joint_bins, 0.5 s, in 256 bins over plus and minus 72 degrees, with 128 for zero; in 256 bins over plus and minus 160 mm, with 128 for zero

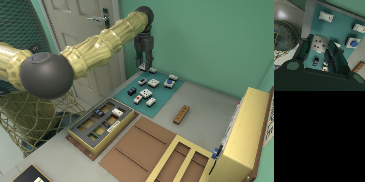R joints 88 8 92 94 -92 -92 11, 664 216 881, 0 -1 -100, 97 -26 0, 43. Torso joints 567. Camera 924 -485 1321, -31 70 -64, 93 37 -4

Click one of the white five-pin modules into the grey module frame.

127 150 129 147 128 127 124 76 131
